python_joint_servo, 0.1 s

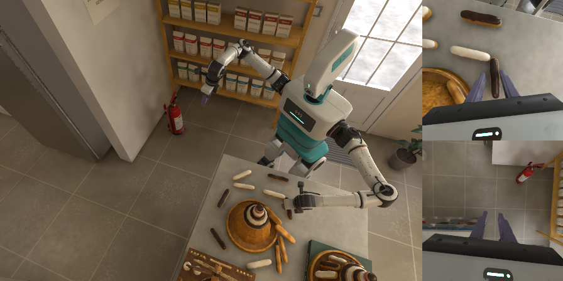R joints 140 43 -122 81 -72 101 88, 503 -364 315, 13 -22 -97, -87 -50 0, 32. L joints 101 66 -112 104 -72 77 -87, 404 297 29, -14 -23 -96, -87 50 0, 42. Torso joints 374. Base. Camera 989 447 1276, -31 -48 -82, -83 55 -1
right.servo_j([2.450, 0.753, -2.131, 1.405, -1.256, 1.766, 1.528])
right.gripper.move(0.032)
left.servo_j([1.771, 1.151, -1.948, 1.810, -1.256, 1.342, -1.513])
left.gripper.move(0.042)
torso.move(0.374)
base.move(0.000, 0.000, 0.000)

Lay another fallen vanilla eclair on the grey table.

right.servo_j([2.450, 0.753, -2.131, 1.406, -1.256, 1.765, 1.529])
left.servo_j([1.779, 1.148, -1.939, 1.806, -1.248, 1.357, -1.510])
